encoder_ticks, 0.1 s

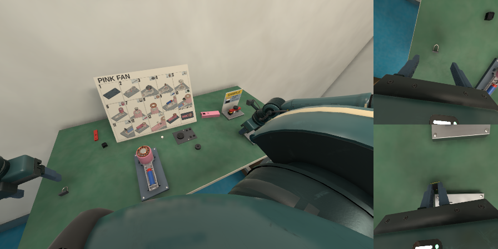R joints 72 111 -105 114 -101 39 8, 286 -533 18, 34 -2 -94, -2 -100 1, 13. L joints 66 52 -66 112 -109 93 50, 459 226 114, 17 -2 -98, -8 -100 0, 78. Torso joints 393. Base. Camera 95 -47 503, 58 -41 -71, -58 -82 0
2863,3310,859,3340,899,2487,2135,13,2797,2643,1302,3323,804,3110,2618,78,393,0,0,2048

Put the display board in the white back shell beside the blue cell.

2868,3347,923,3369,940,2552,2108,0,2797,2643,1303,3323,804,3109,2618,78,393,0,0,2048
